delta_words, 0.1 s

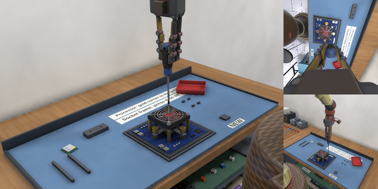R 63 340 975, 0 100 0, -78 0 62, 31. Camera 596, -2 43 90, 100 4 0

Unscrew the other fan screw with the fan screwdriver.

R right 1 down 3 near 1 ccw 29 close 9
